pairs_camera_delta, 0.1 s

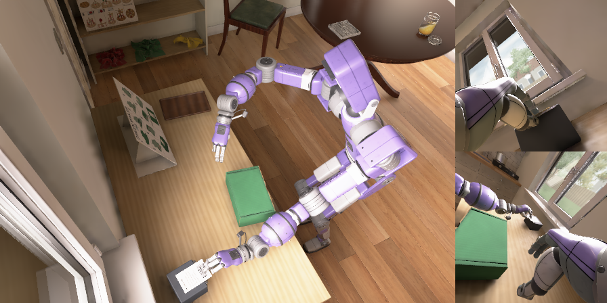R -24 8 1501, -7 72 69, -24 66 -71, 65, tips 15 7 125, 23 87 126, 7 86 126, -10 40 66. L -83 440 1288, -81 58 12, 37 33 87, 2, tips 15 -38 125, 24 -55 126, 6 -56 126, -10 -40 66. Base. Camera 1377, 3 -60 -80

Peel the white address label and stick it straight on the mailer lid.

R: position x=+0 y=+0 z=+0 grip=-1 thumb thumb_x=+0 thumb_y=+0 thumb_z=+0 index index_x=+0 index_y=+0 index_z=+0 ring ring_x=+0 ring_y=+0 ring_z=+0 | L: position x=+0 y=+0 z=+0 grip=-2 thumb thumb_x=+0 thumb_y=-3 thumb_z=+0 index index_x=+0 index_y=+4 index_z=+0 middle middle_x=+0 middle_y=+4 middle_z=+0 ring ring_x=+0 ring_y=+0 ring_z=-1 | base forward=+0 left=+0 turn_left=+0.0
